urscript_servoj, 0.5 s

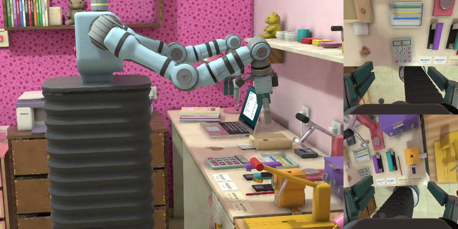R joints 54 19 62 32 -108 9, 546 -290 315, 19 28 -94, -17 -93 -31, 120. L joints 63 0 43 0 -106 0, 553 212 287, 0 0 -100, 0 -100 0, 120. Torso joints 465. Camera 37 -1960 657, 12 97 -19, 99 -12 -2
servoj([0.9470, 0.3399, 1.0900, 0.5542, -1.8858, 0.1545]) # right
rq_move(0) # right
servoj([1.1075, -0.0005, 0.7441, -0.0017, -1.8501, 0.0003]) # left
rq_move(0) # left
set_torso([0.465])

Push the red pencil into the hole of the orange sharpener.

servoj([1.1106, 0.0125, 0.8606, 0.0788, -1.9411, 0.0431]) # right
servoj([1.1087, -0.0008, 0.7417, -0.0009, -1.8505, 0.0007]) # left
